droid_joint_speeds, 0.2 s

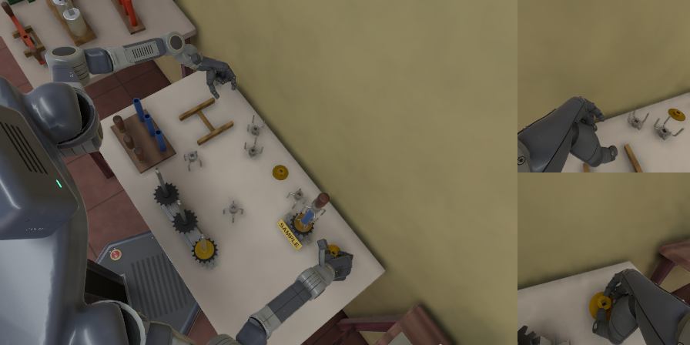R joints 27 44 -71 43 37 -21 57, 676 -154 756, 21 50 -84, 92 -39 -1, 11, tips 18 28 107, 18 64 109, 7 43 65, -10 41 58, -21 41 53. L joints 88 64 -96 64 115 -43 -18, 498 462 873, 15 -56 -82, -97 -26 0, 32, tips 15 -14 125, 15 -80 125, 6 -44 75, -10 -40 66, -22 -39 59. Torso joints 620. Base. Camera 255 -244 1946, 22 33 -92, 94 -33 10

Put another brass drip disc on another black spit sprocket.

[0.52, -0.03, -0.22, 0.80, -0.12, -0.42, 0.04, 1.00, 0.000, 0.000, 0.000, 0.000, 0.000, 0.000, 0.000, 0.005, -0.007, 0.000, 0.000, 0.000, -0.001, 0.004, -0.009, 0.00, -0.01, 0.00, -0.01, 0.00, 0.00, -0.01, 0.66, 0.000, 0.000, 0.000, 0.000, 0.000, 0.000, 0.000, 0.000, 0.000, 0.000, 0.000, 0.000, 0.000, 0.000, 0.000, 0.005, 0.000, 0.000, 0.00]
